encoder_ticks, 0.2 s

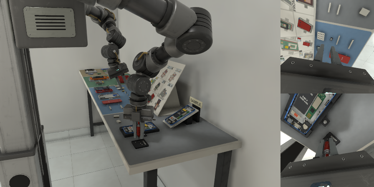R joints 71 0 -126 105 -60 -28 -46, 311 -56 33, 0 0 -100, 86 -50 0, 15. L joints 76 57 -124 136 -53 -57 -114, 338 348 133, 35 5 -94, -94 1 -35, 22. Torso joints 936. Base. Camera 106 -773 430, 27 92 -29, 96 -28 0
2850,2047,613,3246,1370,1728,1529,15,2912,2702,638,3599,1440,1397,750,22,936,0,0,2048

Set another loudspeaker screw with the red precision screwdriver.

2865,2019,630,3270,1337,1737,1582,0,2911,2704,639,3599,1442,1397,746,22,936,0,0,2048
